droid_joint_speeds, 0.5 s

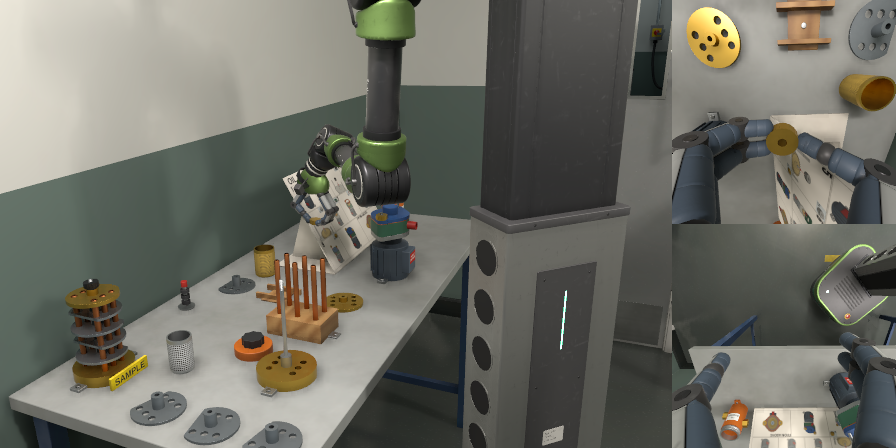R joints 9 -9 125 -19 -80 -152, 436 -315 253, 0 0 -100, -77 64 0, 120, tips 0 -69 145, 12 68 147, -12 68 146. L joints -4 0 100 -27 -70 -135, 517 234 158, 0 -1 -100, 78 62 0, 22, tips 0 20 128, 12 -19 130, -12 -18 130. Torso joints 816. Base. Camera -955 685 646, 90 -31 -30, -34 -94 -3

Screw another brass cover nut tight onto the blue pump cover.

[0.00, 0.00, 0.00, 0.00, 0.00, 0.00, 0.05, 0.000, 0.000, 0.000, 0.000, 0.000, 0.000, 0.000, 0.000, 0.000, -0.57, 0.23, 0.00, -0.32, -0.74, 0.67, 0.95, 0.000, 0.000, 0.000, 0.000, 0.000, 0.000, 0.000, 0.000, 0.000, 0.000, 0.000, 0.000, 0.000]
